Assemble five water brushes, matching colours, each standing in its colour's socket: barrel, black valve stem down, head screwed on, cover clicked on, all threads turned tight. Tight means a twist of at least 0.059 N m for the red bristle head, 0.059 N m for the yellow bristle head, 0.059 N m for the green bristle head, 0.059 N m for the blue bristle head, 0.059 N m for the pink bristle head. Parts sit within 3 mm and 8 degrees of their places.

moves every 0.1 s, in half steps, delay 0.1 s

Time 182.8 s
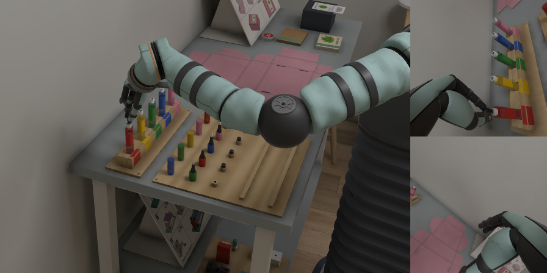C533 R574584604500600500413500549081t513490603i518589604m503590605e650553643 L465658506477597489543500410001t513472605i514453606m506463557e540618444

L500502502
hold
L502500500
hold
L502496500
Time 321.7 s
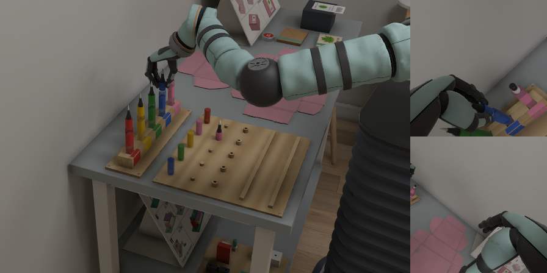C533 R574584604500600500413500549081t513490603i518589604m503590605e650553643 L480659548500600499591499459010t514473604i520451605m505451605e533615471

L502498498502520502500
hold
hold
L502498500
Lt500489497i499507498m500504499
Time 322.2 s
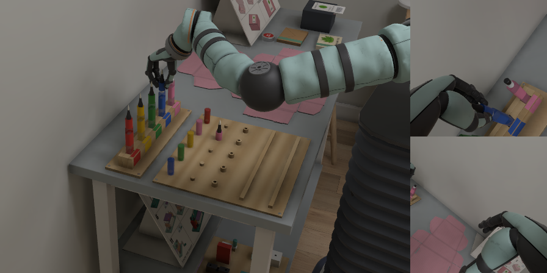C533 R574584604500600500413500549081t513490603i518589604m503590605e650553643 L480659548500600500587500451010t514473604i520451605m505451605e533615469

Lt500495499i500503499m500502500
Lt500501500i500499500m500499500
hold
Lt500501500i499498500m500498500
Lt500502500i500498500m500497500
Lt500503500i500497500m500496500
hold
Lt500501500i500497500m500497500
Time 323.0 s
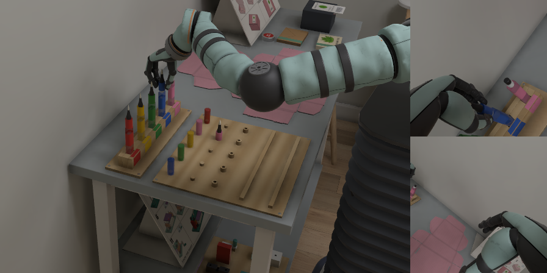C533 R574584604500600500413500549081t513490603i518589604m503590605e650553643 L480660548500600500587500451018t513477604i520447605m505447605e533616469

hold
Li500498500
L495498503m501499500
L486498509500498500500
L477496497
